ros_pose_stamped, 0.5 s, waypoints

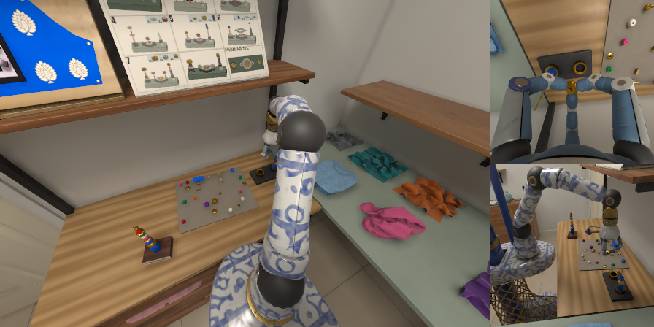R 501 -259 975, 0 0 -100, 64 77 0, 15, tips 0 -17 132, 13 7 131, -13 7 131. Base. Camera 14 115 1501, 65 -32 -69, -44 -90 0
pose: {position: {x: 0.5007, y: -0.2592, z: 0.9748}, orientation: {x: -0.339, y: -0.941, z: 0.000, w: 0.002}}
gripper: {position: 0.0154}
thumb: {thumb_x: 0.0000, thumb_y: -0.0170, thumb_z: 0.1324}
index: {index_x: 0.0130, index_y: 0.0073, index_z: 0.1310}
middle: {middle_x: -0.0132, middle_y: 0.0074, middle_z: 0.1310}
base: {forward: 0.0000, left: 0.0000, turn_left: 0.000}

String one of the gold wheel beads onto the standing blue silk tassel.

pose: {position: {x: 0.5550, y: -0.3411, z: 0.9866}, orientation: {x: -0.339, y: -0.941, z: 0.001, w: 0.000}}
gripper: {position: 0.0004}
thumb: {thumb_x: 0.0000, thumb_y: -0.0060, thumb_z: 0.1244}
index: {index_x: 0.0030, index_y: 0.0004, index_z: 0.1246}
middle: {middle_x: -0.0032, middle_y: 0.0004, middle_z: 0.1241}
base: {forward: 0.0001, left: -0.0001, turn_left: 0.000}
